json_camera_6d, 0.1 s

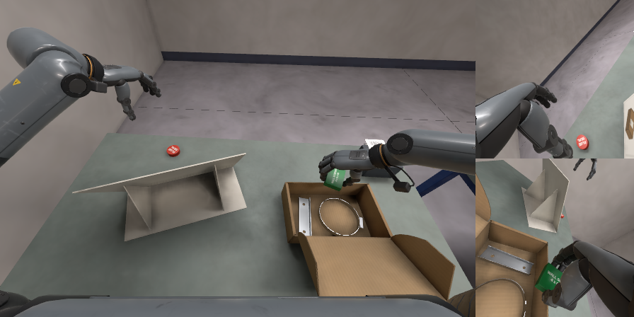R 308 66 605, 2 59 81, -89 -36 29, 44, tips 17 15 123, 26 75 124, 6 76 124, -15 76 121. L -268 -158 541, 6 51 86, -42 79 -44, 85, tips 16 4 123, 28 -97 125, 6 -97 125, -17 -98 121. Base. Head 0 52. Camera 659, 0 -62 -79
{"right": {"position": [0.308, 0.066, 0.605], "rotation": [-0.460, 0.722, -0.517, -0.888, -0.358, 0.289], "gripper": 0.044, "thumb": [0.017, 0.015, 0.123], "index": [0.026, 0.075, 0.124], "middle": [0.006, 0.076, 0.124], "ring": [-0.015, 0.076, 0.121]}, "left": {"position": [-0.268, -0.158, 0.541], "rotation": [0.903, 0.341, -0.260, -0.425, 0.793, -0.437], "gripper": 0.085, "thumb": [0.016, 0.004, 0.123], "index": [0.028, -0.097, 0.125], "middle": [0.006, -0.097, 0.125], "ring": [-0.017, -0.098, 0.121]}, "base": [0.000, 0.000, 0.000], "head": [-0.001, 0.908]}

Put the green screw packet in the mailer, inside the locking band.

{"right": {"position": [0.327, 0.108, 0.583], "rotation": [-0.449, 0.712, -0.540, -0.893, -0.356, 0.273], "gripper": 0.030, "thumb": [0.019, 0.041, 0.118], "index": [0.025, 0.061, 0.121], "middle": [0.006, 0.067, 0.122], "ring": [-0.015, 0.072, 0.121]}, "left": {"position": [-0.268, -0.158, 0.541], "rotation": [0.904, 0.341, -0.260, -0.424, 0.793, -0.437], "gripper": 0.085, "thumb": [0.017, 0.004, 0.123], "index": [0.028, -0.098, 0.125], "middle": [0.006, -0.097, 0.125], "ring": [-0.018, -0.097, 0.121]}, "base": [0.000, 0.000, 0.000], "head": [-0.001, 0.908]}
